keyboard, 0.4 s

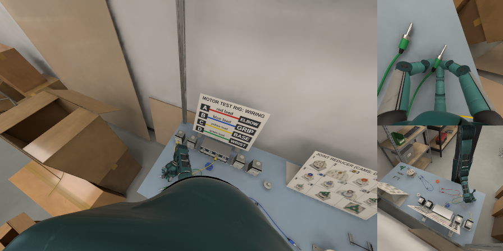R -156 887 243, -55 83 -5, -21 -8 97, 5, tips 0 -21 150, 6 4 153, -3 2 151. Base. Camera 917, 0 81 59, 100 0 0

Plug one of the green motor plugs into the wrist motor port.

> d4 r29 i11 e6 j1 z23
